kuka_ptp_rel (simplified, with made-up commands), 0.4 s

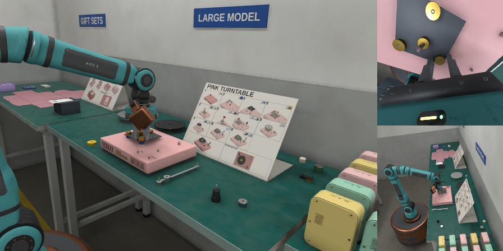R joints -37 -12 120 0 72 137, 424 274 81, 0 0 -100, 99 -16 0, 33. Base. Camera 579 -756 460, 2 95 -30, 100 -1 3

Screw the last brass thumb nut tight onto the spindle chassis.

PTP_REL {A1 -0.02, A2 0.06, A3 -0.03, A4 -0.04, A5 0.17, A6 -44.37}
